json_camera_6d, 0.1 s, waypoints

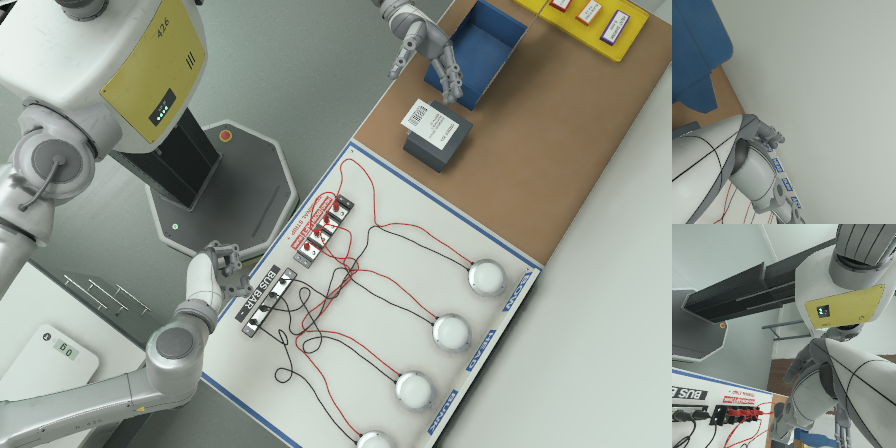R -172 79 863, 55 -10 83, -43 -88 18, 18, tips 16 27 122, 17 75 124, 7 47 80, -11 43 72. L 159 -251 834, -13 95 -29, -92 -23 -32, 104, tips 9 10 133, 25 -112 135, 6 -113 135, -11 -113 131. Base. Camera 1093, 2 -20 -98
{"right": {"position": [-0.172, 0.079, 0.863], "rotation": [-0.712, 0.458, 0.533, -0.434, -0.883, 0.179], "gripper": 0.018, "thumb": [0.016, 0.027, 0.122], "index": [0.017, 0.075, 0.124], "middle": [0.007, 0.047, 0.080], "ring": [-0.011, 0.043, 0.072]}, "left": {"position": [0.159, -0.251, 0.834], "rotation": [0.371, -0.225, -0.901, -0.919, -0.227, -0.322], "gripper": 0.104, "thumb": [0.009, 0.010, 0.133], "index": [0.025, -0.112, 0.135], "middle": [0.006, -0.113, 0.135], "ring": [-0.011, -0.113, 0.131]}, "base": [0.000, 0.000, 0.000]}

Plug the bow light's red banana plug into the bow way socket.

{"right": {"position": [-0.178, 0.082, 0.860], "rotation": [-0.723, 0.446, 0.528, -0.422, -0.890, 0.173], "gripper": 0.018, "thumb": [0.016, 0.027, 0.122], "index": [0.018, 0.075, 0.124], "middle": [0.007, 0.047, 0.080], "ring": [-0.011, 0.043, 0.072]}, "left": {"position": [0.160, -0.251, 0.835], "rotation": [0.371, -0.225, -0.901, -0.919, -0.226, -0.322], "gripper": 0.104, "thumb": [0.009, 0.010, 0.133], "index": [0.025, -0.112, 0.135], "middle": [0.006, -0.113, 0.135], "ring": [-0.011, -0.113, 0.131]}, "base": [0.000, 0.000, 0.000]}
